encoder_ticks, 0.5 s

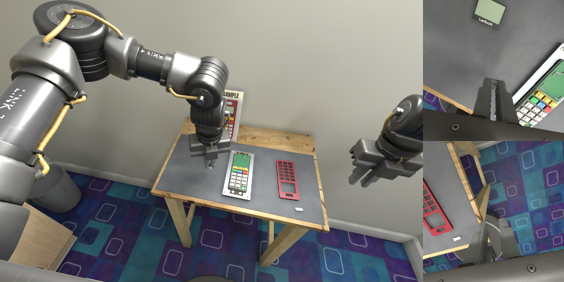R joints 121 45 -123 123 -70 13 -9, 447 -318 111, 0 0 -100, -13 -99 0, 18. L joints 104 10 -109 105 -70 8 24, 477 77 53, 0 0 -100, 33 -94 0, 8. Torso joints 607. Base. Camera 128 13 541, 67 11 -73, 17 -99 0
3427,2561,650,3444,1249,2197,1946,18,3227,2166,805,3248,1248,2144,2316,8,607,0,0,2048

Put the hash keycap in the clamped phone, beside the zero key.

3426,2561,650,3444,1250,2196,1947,18,3233,2025,821,3216,1262,2162,3016,6,608,0,0,2048
